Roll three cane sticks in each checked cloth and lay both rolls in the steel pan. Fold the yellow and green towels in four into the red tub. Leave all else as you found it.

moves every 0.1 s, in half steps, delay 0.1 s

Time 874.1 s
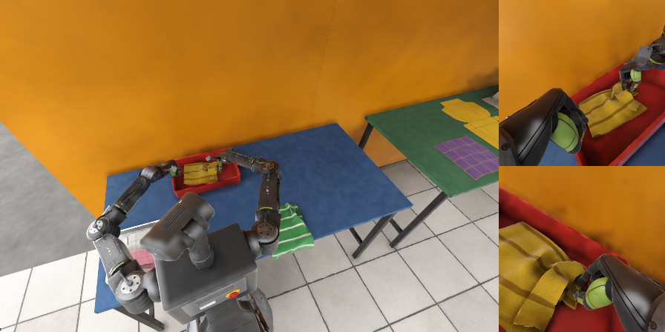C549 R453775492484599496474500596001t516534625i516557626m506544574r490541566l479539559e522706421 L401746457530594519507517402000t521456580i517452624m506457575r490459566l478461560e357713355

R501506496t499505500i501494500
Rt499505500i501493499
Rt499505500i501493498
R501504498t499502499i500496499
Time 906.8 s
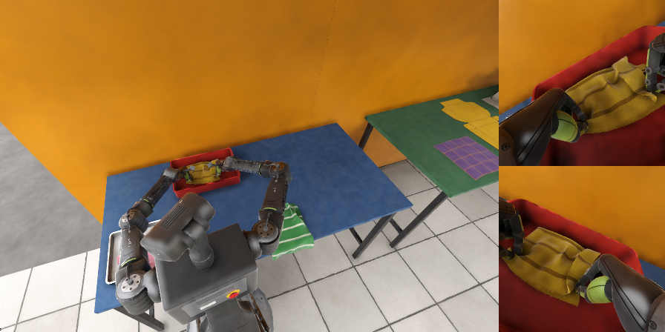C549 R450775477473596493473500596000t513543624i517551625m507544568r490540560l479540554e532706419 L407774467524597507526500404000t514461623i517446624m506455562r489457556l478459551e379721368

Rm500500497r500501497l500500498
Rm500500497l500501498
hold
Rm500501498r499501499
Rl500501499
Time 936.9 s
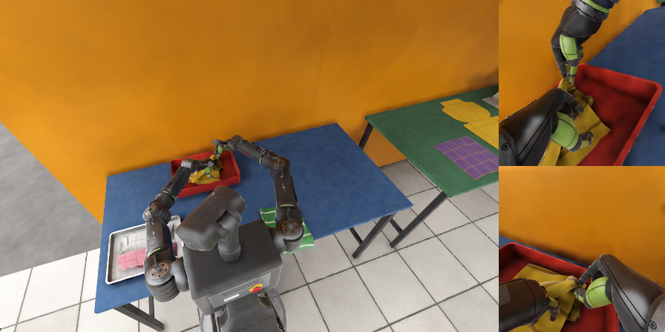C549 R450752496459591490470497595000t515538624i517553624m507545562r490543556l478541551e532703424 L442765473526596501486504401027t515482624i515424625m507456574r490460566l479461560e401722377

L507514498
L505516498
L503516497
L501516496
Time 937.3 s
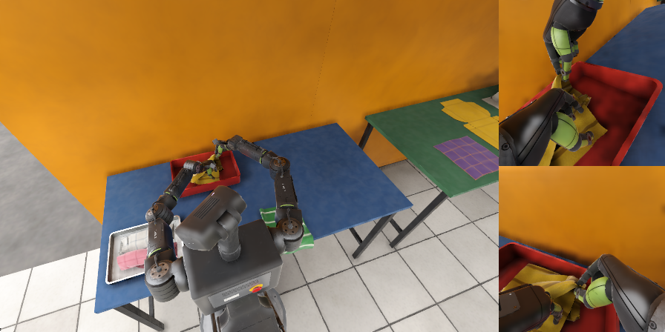C549 R450752496459591490470497595000t515538624i517553624m507545562r490543556l478541551e532703424 L444769474526596501486504401027t515482624i515425625m507456574r490460566l479461560e403724377

L501514498
L501510498e506498502
L501506496
L497502497
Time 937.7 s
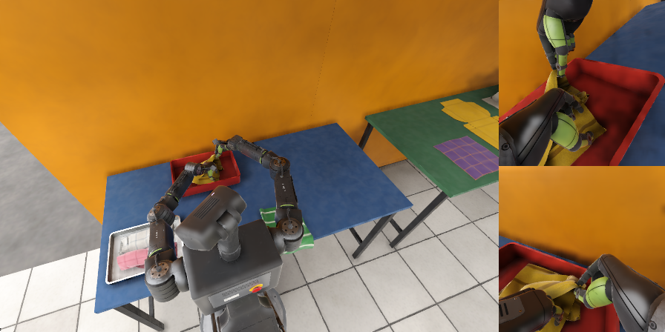C549 R450752496459591490470497595000t515538624i517553624m507545562r490543556l478541551e532703424 L444773474526596501486504401026t515482624i515425625m507456574r490460566l479461560e403725377

L499500497
hold
L501498496
hold
hold
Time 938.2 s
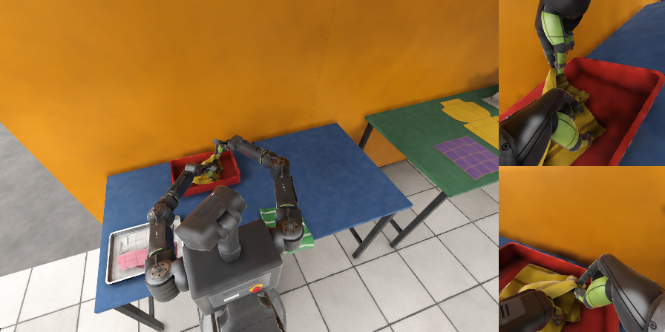C549 R450752496459591490470497595000t515538624i517553624m507545562r490543556l478541551e532703424 L444774474526596501486504401026t515482624i515425625m507456574r490460566l479461560e404725377

L499500497
L499504497
L500504496
L500506496
hold
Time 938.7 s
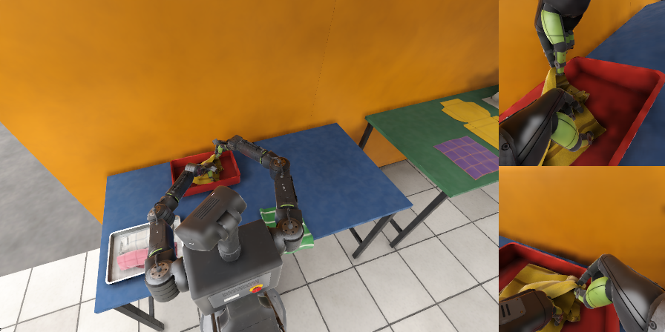C549 R450752496459591490470497595000t515538624i517553624m507545562r490543556l478541551e532703424 L444774474526596501487505401026t516481624i515425625m507456574r490460566l479461560e404725377

hold
L501508496
Lt499501501
hold
L500506496
hold
Lt499501500
hold
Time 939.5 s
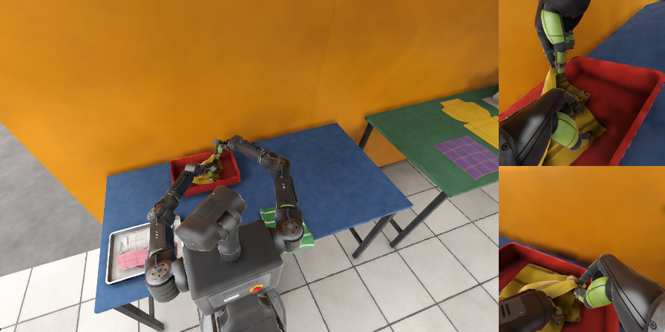C549 R450752496459591490470497595000t515538624i517553624m507545562r490543556l478541551e532703424 L444774474527596501487504401026t515481625i515425625m507456574r490460566l479461560e404725377

hold
Lt499495500i500505500
hold
Li500505500
Lt499495500i500506500
Lt499495500
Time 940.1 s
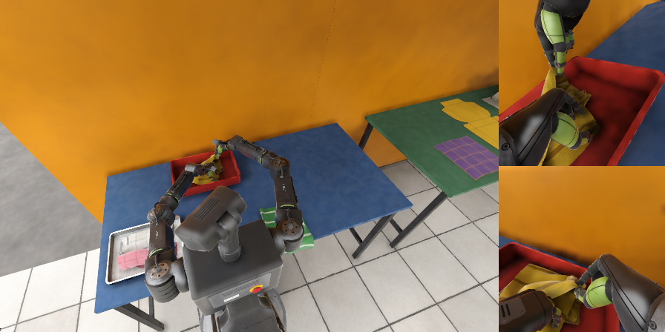C549 R450752496459591490470497595000t515538624i517553624m507545562r490543556l478541551e532703424 L444774473527596501487504401020t516478625i515430626m507456574r490460566l479461560e404725377

Lt499495500i500506500
Lt499495500i500506500
Lt499495500i501506500
Lt499494500i501506500
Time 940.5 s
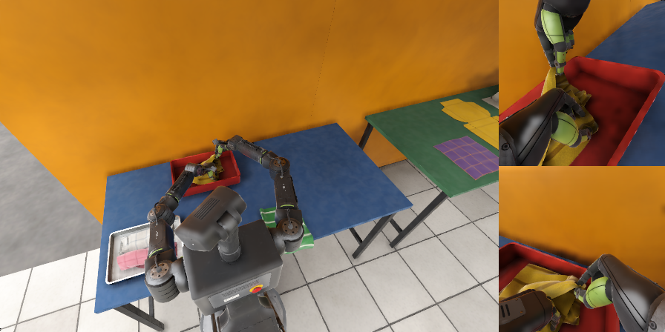C549 R450752496459591490470497595000t515538624i517553624m507545562r490543556l478541551e532703424 L444774473527596501487504401013t516474625i515436626m507456574r490460566l479461560e404725377

Lt499494500i501506500
L499508497t499494500i501506500
Lt498494500i500506500
Lt498494499i500507499
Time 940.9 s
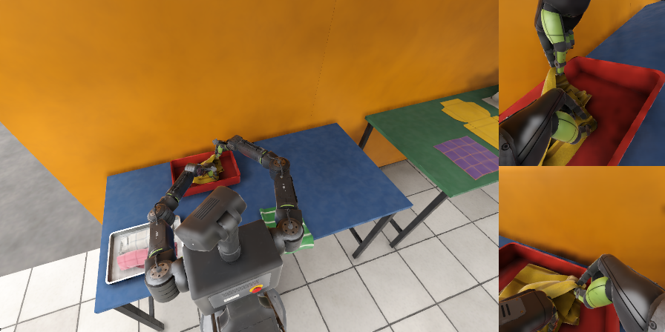C549 R450752496459591490470497595000t515538624i517553624m507545562r490543556l478541551e532703424 L444774474527596501487504401004t517468625i516442626m507456574r490460566l479461560e404725377

Lt498493499i500507499
L500506496t498493499i501507499
Lt498498500
Lt499493498i501507498
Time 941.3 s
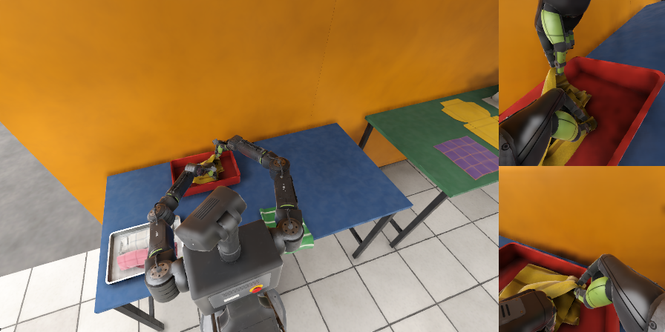C549 R450752496459591490470497595000t515538624i517553624m507545562r490543556l478541551e532703424 L444774474527596501487505401000t517465625i516447626m507456574r490460566l479461560e404725377

L499508497t500482494i503517494m500500498r500500498l500499498
Lt501473488i505526487m500500497r500500497l501500497
Lt502469486i506529485
L500506496m500500497r500500497l501499497
Lm500500497r500500497l501500497
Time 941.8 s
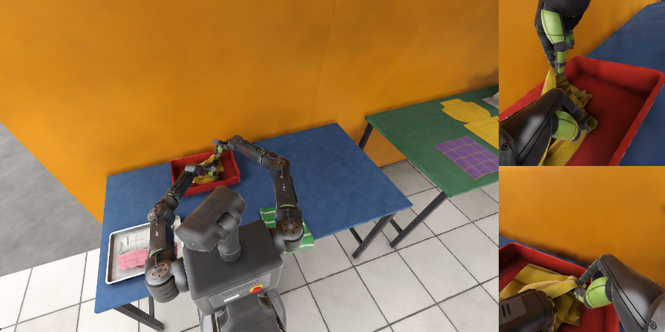C549 R450752496459591490470497595000t515538624i517553624m507545562r490543556l478541551e532703424 L444774474527596501487505401000t517464625i517449625m507456571r491460563l479461557e404725377

Lm500500497
L500508496m500500497r499500497l500500498
Lm500500497l500500498
Lm500500497r500499497
Lm500500497r500499498l500499498
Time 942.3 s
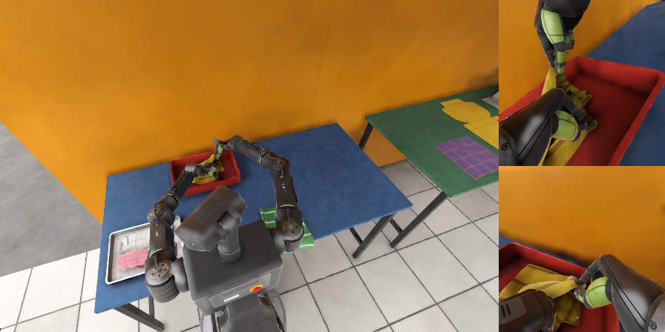C549 R450752496459591490470497595000t515538624i517553624m507545562r490543556l478541551e532703424 L444774474527596501487505401000t517464625i517449625m507456567r490460559l479460554e404725377

L500506496m500500497r500499498
Lm500499498r499499499
L500508496l500499499
Lm500499499r500499499
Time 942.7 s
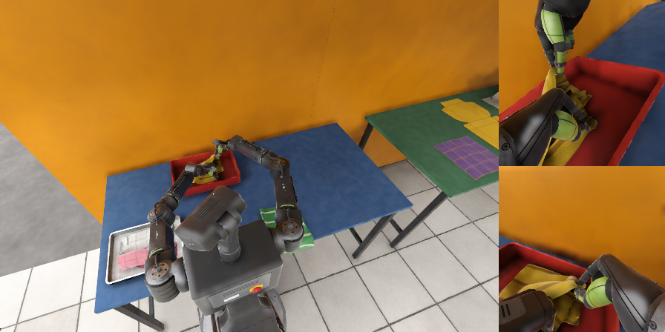C549 R450752496459591490470497595000t515538624i517553624m507545562r490543556l478541551e532703424 L444774474527596501487505401000t517464625i517449625m507455563r490457556l478458551e404725377

Lr500499499l500499499
Lr500498499
L500506496
hold
L500508496
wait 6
L499498497
L500496496
L500490496
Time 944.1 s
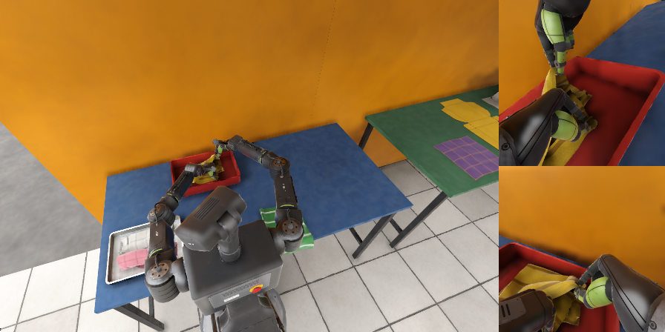C549 R450752496459591490470497595000t515538624i517553624m507545562r490543556l478541551e532703424 L444774474527596501487504401000t517464625i517449625m507455563r490457556l478458551e404725377

L498480495
L495474496
L493474495
L491476495
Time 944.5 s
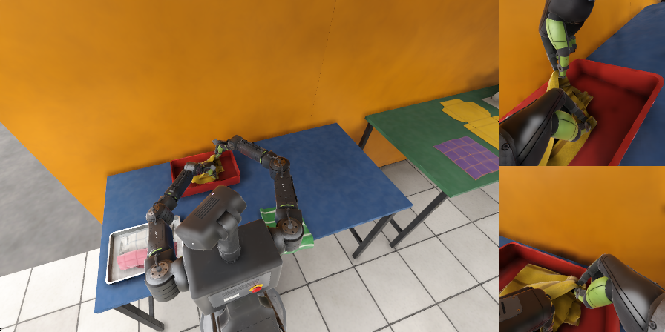C549 R450752496459591490470497595000t515538624i517553624m507545562r490543556l478541551e532703424 L443770473526596501486505401000t517464625i517449625m507455563r490457556l478458551e402724377

L491478496
L490478498
L488478498
L488482498
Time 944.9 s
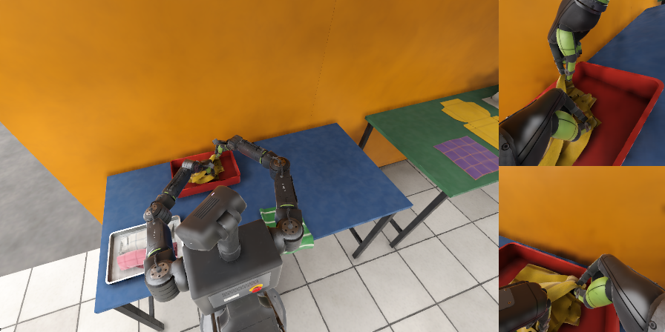C549 R450752496459591490470497595000t515538624i517553624m507545562r490543556l478541551e532703424 L441766473526596501486504401000t517464625i517449625m507455563r490457556l478458551e400722377

L488486498
L490488498
L493492497
hold
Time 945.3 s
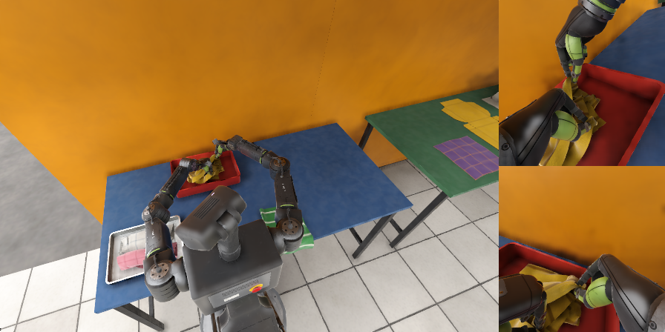C549 R450752496459591490470497595000t515538624i517553624m507545562r490543556l478541551e532703424 L439764474527596501486505401000t517464625i517449625m507455563r490457556l478458551e400721377

hold
hold
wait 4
R502492494503500499500 L488488491500496500500
R504484491504500500500 L475478486502492501500
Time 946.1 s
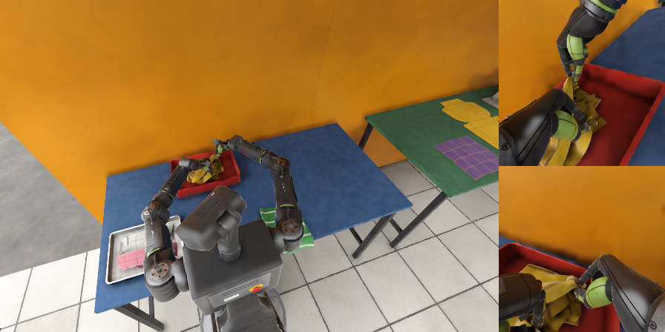C549 R450752496459591490470497595000t515538624i517553624m507545562r490543556l478541551e533703424 L439763473527596501487504401000t517464625i517449625m507455563r490457556l478458551e398721376

R506478490504500500500 L467472485504492500500
R509478488505500498500 L467472485503494499500
R509476488 L469470486503492499500
R509474488504500500500 L472466485503492499500
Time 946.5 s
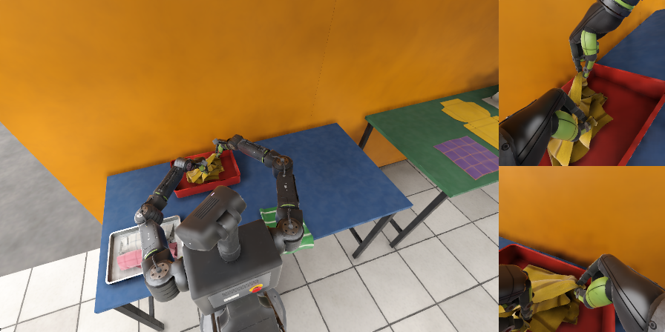C549 R451749495460591493470494595000t515538624i517553624m507545562r490543556l478541551e536701424 L433759471526596504492506401000t517464625i517449625m507455563r490457556l478458551e393720373

R511470489505500498500 L470464484503492499500e470484484
R511470487505500498500 L470464484503492499500
R514468486504500500500 L472462483503494499500
R515470484504500500500 L472460483504494500500
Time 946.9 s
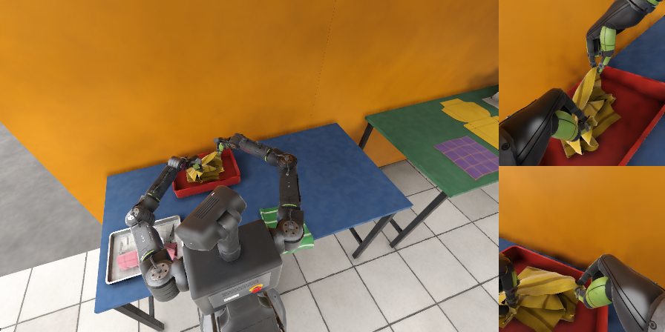C549 R454743493461592497470491595000t515538624i517553624m507545562r490543556l478541551e540697424 L426752468527596508498508400000t517464625i517449625m507455563r490457556l478458551e386717370

R517466485507500498500 L472458485506492500500
R515462482507500498500 L472456483508492501500
R520458482509500499500e526472493 L472450483508492501500
R522452481511500500500e531472491 L472446483508492501500
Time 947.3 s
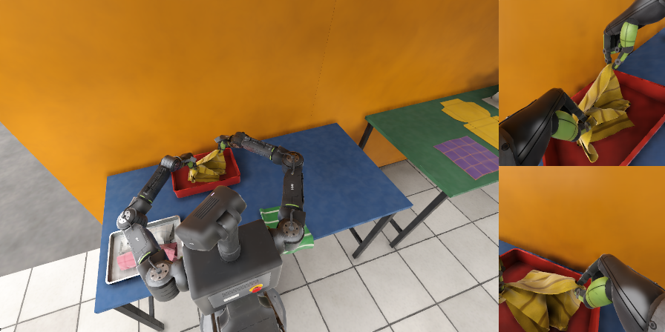C549 R457735490462592502470486594000t515538624i517553624m507545562r490543556l478541551e548692422 L419742465525596515504514401000t517464625i517449625m507455563r490457556l478458551e378714364

R525450480509500499500 L472444483508492501500
R526450478509500499500 L473444481510492502500
R526448478509500499500 L475442482510492502500
R526446478509500499500 L475442482508492501500
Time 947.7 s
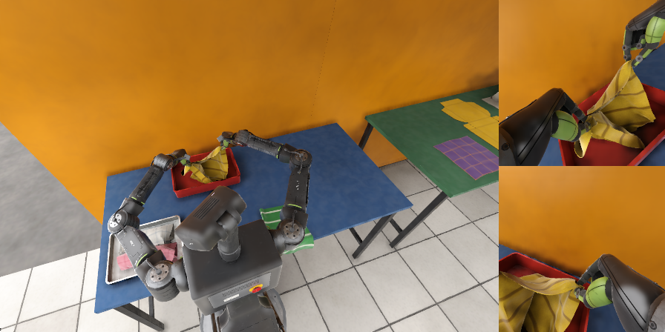C549 R463725486462592509471479593000t515538624i517553624m507545562r490543556l478541551e556687420 L413730462523595523510521403000t517464625i517449626m507455563r490457556l478458551e373710360

R526448478511500500500 L478442481508492501500e481474482
R525450480511500500500 L479444481510492502500
R523452479509502499500 L481446482510492502500
R523456479509502499500 L484450481507494503500
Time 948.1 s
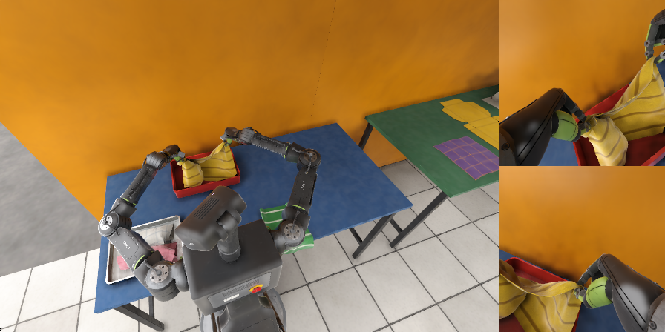C549 R468714482462591516471472591000t515538624i517553624m507545562r490543556l478541551e562684417 L408718459521593531516528405000t517464625i517449626m507455563r490457556l478458551e369705356

R522456481509500499500e523482485 L483450478507494503500
R521454480509500499500 L485450479509494504500
R521454480511500500500 L485448477509494504500
R522456481510502502500 L488450476510496502500
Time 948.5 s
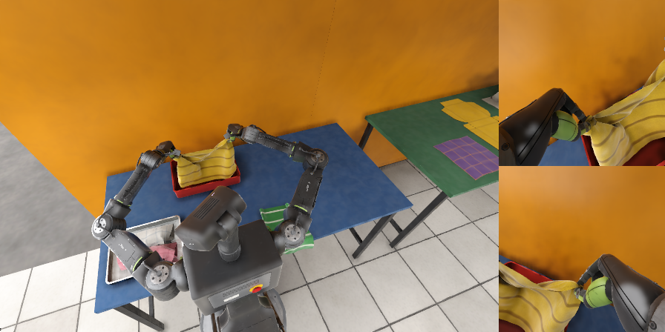C549 R473706479463590522472467590000t515538624i517553624m507545562r490543556l478541551e567681414 L405708455517591537520533408000t517464625i517449626m507455563r490457556l478458551e367703354

R521456480508502501500 L488452476508496501500
R521456480509500499500 L488452476507494503500
R520456482509500499500 L490450475509494504500
R522456483510502502500 L490452475509494504500
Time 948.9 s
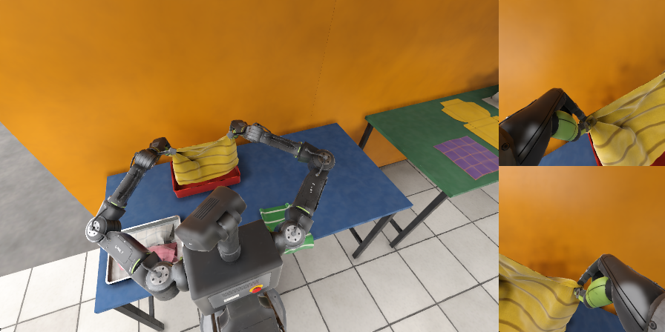C549 R478695475463588529472459587000t515538624i517553624m507545562r490543556l478541551e572679410 L402696450514589544523541411000t517464625i517449626m507455563r490457556l478458551e364699349

R519456479510502502500 L493452474509496504500e492480486
R521456480509500499500 L493454474509496504500e491480484
R521458480509500499500 L494454472508494501500
R517462483508500501500 L496458473508494501500
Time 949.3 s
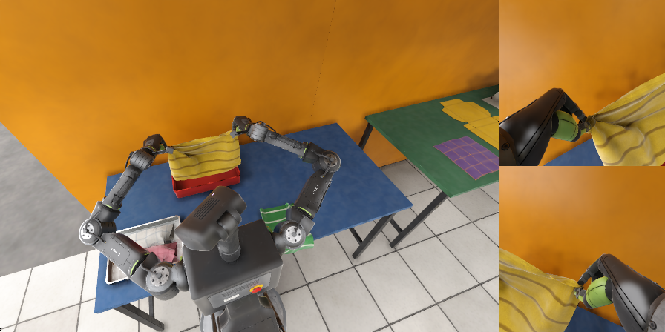C549 R482687472462586535473454585000t515538624i517553624m507545562r490543556l478541551e575677408 L400687446510586550524547415000t517464625i517449626m507455563r490457556l478458551e363696347

R511476489506500500500 L496472483
hold
R501498498
hold
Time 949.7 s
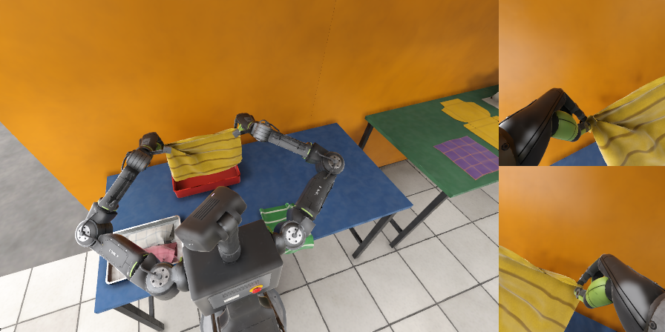C549 R484682470462584539474450582000t515538624i516553624m507545562r490543556l478541551e578677406 L399682442508584553526550417000t517464625i517449626m507455563r490457556l478458551e362694345

hold
hold
hold
hold
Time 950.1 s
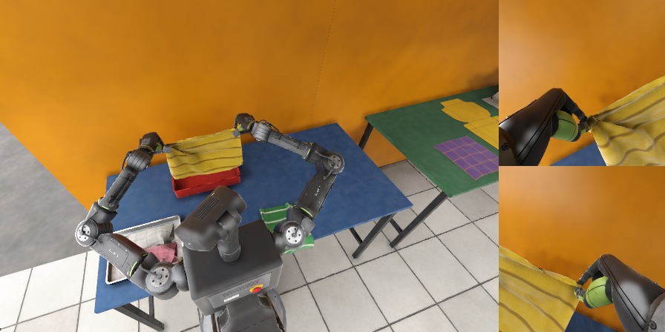C549 R484682470462584539473450582000t515538624i516553624m507545562r490543556l478541551e578677406 L399682443508584553526550417000t517464625i517449626m507455563r490457556l478458551e362694345

hold
hold
hold
hold
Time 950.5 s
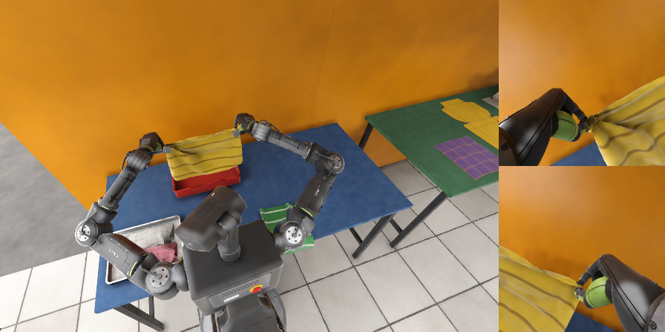C549 R484682470462584539474450582000t515538624i516553624m507545562r490543556l478541551e578677406 L399682443508584553526550417000t517464625i517449626m507455563r490457556l478458551e362694345

hold
hold
hold
hold
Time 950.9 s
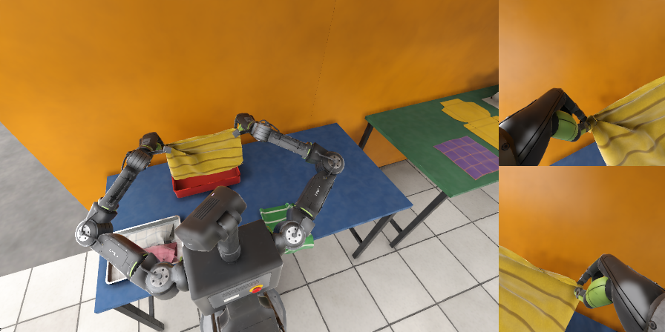C549 R484682470462584539473450582000t515538624i516553624m507545562r490543556l478541551e578677406 L399682443508584553526550417000t517464625i517449626m507455563r490457556l478458551e362694345

hold
hold
hold
hold
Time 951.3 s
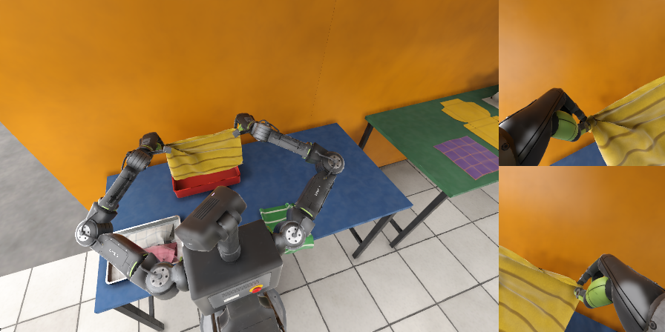C549 R484682470462584539473450582000t515538624i516553624m507545562r490543556l478541551e578677406 L399682443508584553526550417000t517464625i517449626m507455563r490457556l478458551e362694345

hold
hold
hold
hold
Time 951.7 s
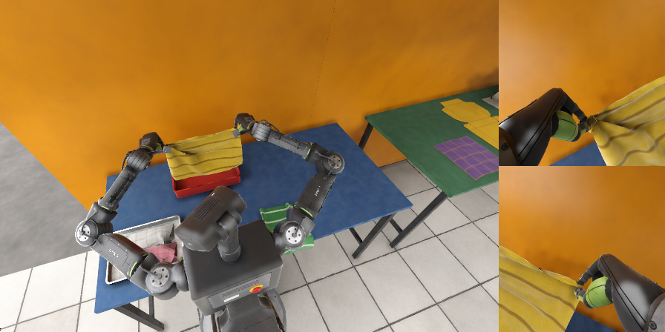C549 R484682470462584539473450582000t515538624i516553624m507545562r490543556l478541551e578677406 L399682443508584553526550417000t517464625i517449626m507455563r490457556l478458551e362694345

hold
hold
hold
hold
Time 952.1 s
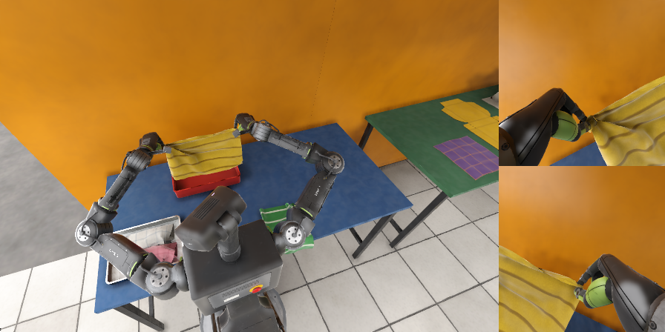C549 R484682470462584539473450582000t515538624i516553624m507545562r490543556l478541551e578677406 L399682443508584553526550417000t517464625i517449626m507455563r490457556l478458551e362694345

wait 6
B500499500
B498496500
R503498499 B495491500
B492485499
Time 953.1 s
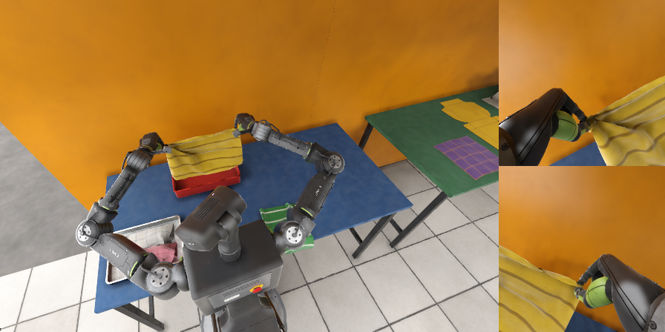C549 R484682470463584539473450582000t515538624i516553624m507545562r490543556l478541551e578677406 L400682443509584553526549417000t517464625i517449626m507455563r490457556l478458551e363694345

B490479499
R510496497 B488474499
B486470499
L503498499 B483465499
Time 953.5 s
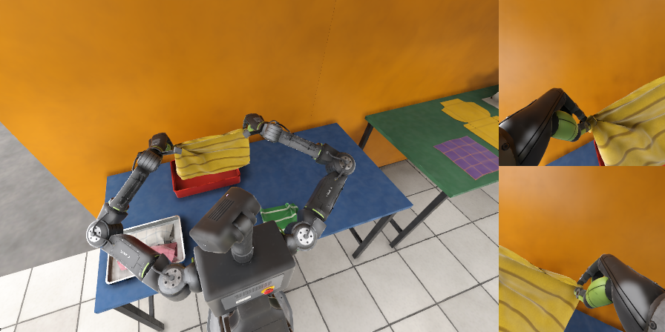C549 R496682469463584539474450582000t515538624i516553624m507545562r490543556l478541551e588677405 L412682442509584553526550417000t517464625i517449626m507455563r490457556l478458551e372694345

B481461499
B479457499
B477453498
B475449498
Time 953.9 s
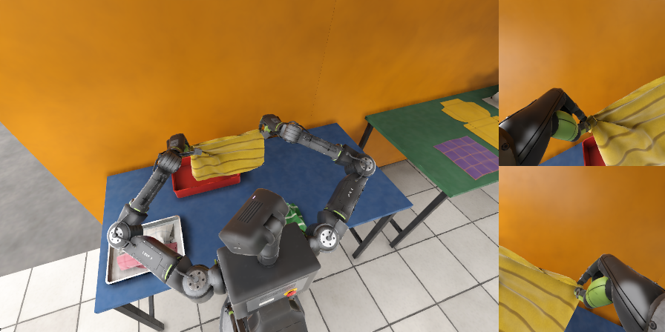C549 R519682466463584539474450583000t515538624i516553624m507545562r490543556l478541551e613677402 L434682440509584553526550417000t517464625i517449626m507455563r490457556l478458551e396694343

B474445498
B472443499
B471441498
B470439498
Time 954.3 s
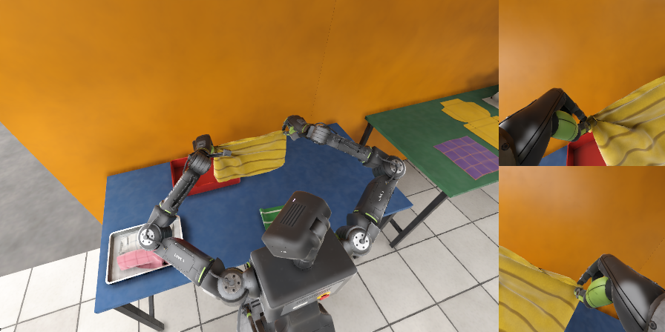C549 R544682464463584539474450583000t515538624i516553624m507545562r490543556l478541551e633677400 L459682438509584553525550417000t517464625i517449626m507455563r490457556l478458551e417694341

B469436498
B469435498
B468434498
B468434498
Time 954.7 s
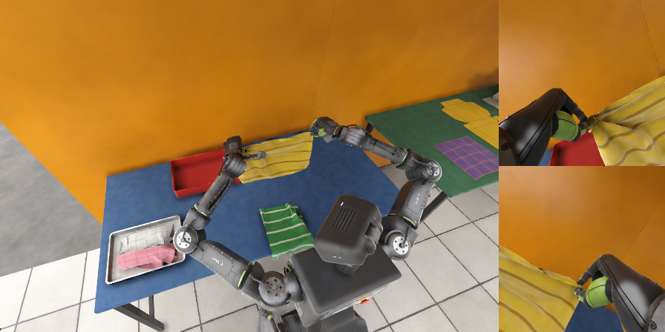C549 R576682461463584540475450583000t515538624i516553624m507545562r490543556l478541551e664677396 L491682435509584553525550417000t517464625i517449626m507455563r490457556l478458551e447694339

B468434498
B468435498
B469436498
B469436498
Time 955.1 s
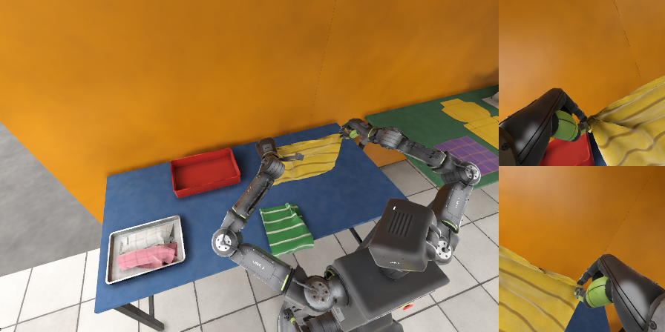C549 R613682457463584540476450583000t515538624i516553624m507545562r490543556l478541551e705677391 L528682431510584553524550417000t517464625i517449626m507455563r490457556l478458551e487694335

B470438498
B471440498
B472443498
B473446498
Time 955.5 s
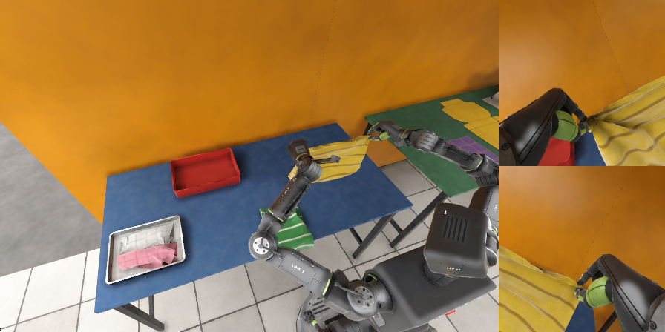C549 R640682454463584540476450583000t515538624i516553624m507545562r490543556l478541551e727677388 L554682429510584553524550416000t517464625i517449626m507455563r490457556l478458551e510694333

B475449498
B477453498
B479456499
B481461499
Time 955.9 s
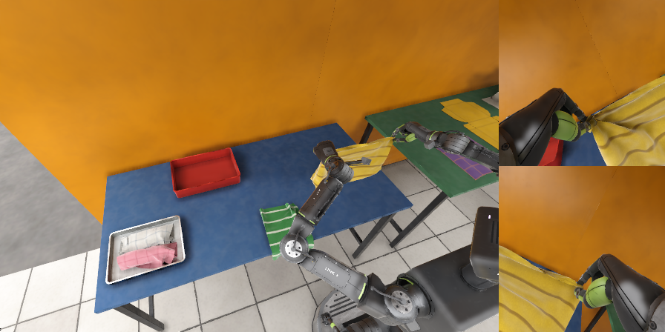C549 R665682451464584540477450583000t515538624i516553624m507545562r490543556l478541551e753677384 L579682426510584553523550416000t517464625i517449626m507455563r490457556l478458551e535694331

B483465499
B485470499
B488474499
B490479499
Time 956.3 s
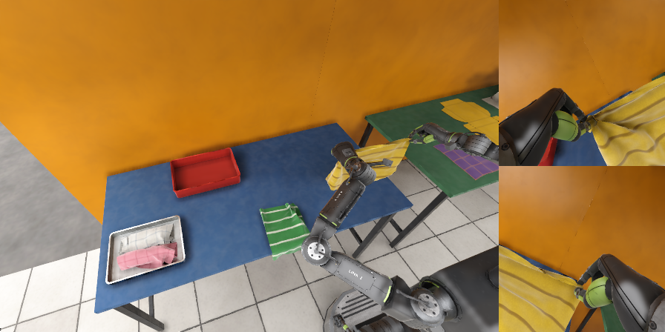C549 R681682448464584540477450583000t515538624i516553624m507545562r490543556l478541551e770677381 L596682424510584553523550416000t517464625i517449626m507455563r490457556l478458551e552694329

B493485500
B495490500
hold
hold
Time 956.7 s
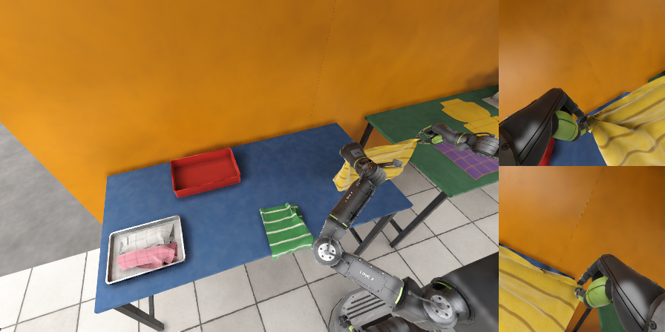C549 R688682448464584540477450583000t515538624i516553624m507545562r490543556l478541551e778677380 L603682424510584553523550416000t517464625i517449626m507455563r490457556l478458551e560694328

hold
hold
hold
hold
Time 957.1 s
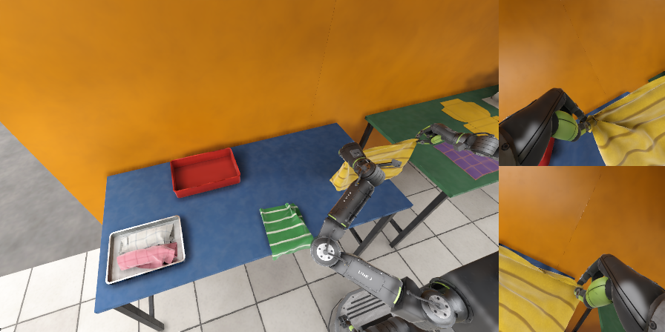C549 R687682448464584540477450583000t515538624i516553624m507545562r490543556l478541551e779677380 L602682424511584553523550416000t517464625i517449626m507455563r490457556l478458551e561694328

hold
R499498497
hold
hold
